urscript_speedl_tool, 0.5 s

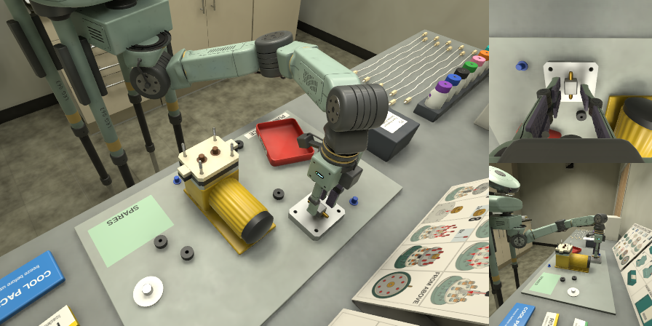R 171 509 357, 0 100 0, -76 0 -65, 35. Base. Camera 574, 1 74 67, 100 -2 0

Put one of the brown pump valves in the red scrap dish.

speedl(in_tool([-0.128, 0.082, -0.188, 0.00, 0.00, 0.00]), a=5)
rq_move(213)
set_base([0.000, 0.000, 0.000])
